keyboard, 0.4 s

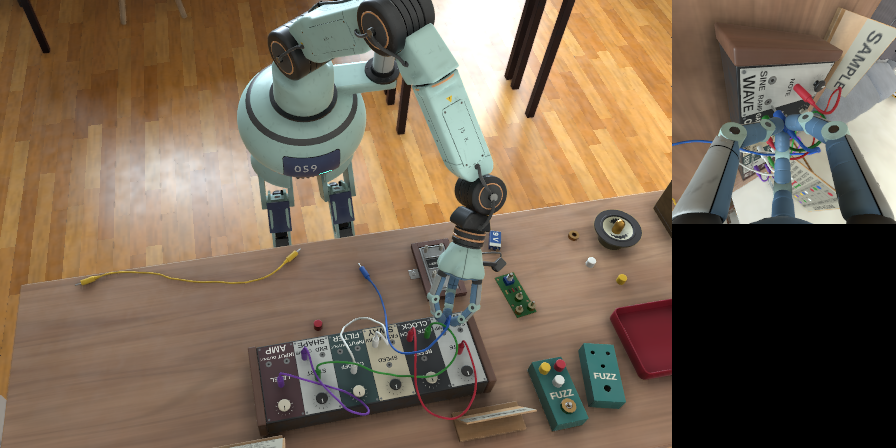R 226 1087 582, -20 74 -65, -10 -67 -73, 5, tips 0 -9 144, 11 4 145, -10 3 145. Base. Camera 1199, 1 80 60, 100 -1 0

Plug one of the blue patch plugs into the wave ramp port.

> d2 f5 w4 x5
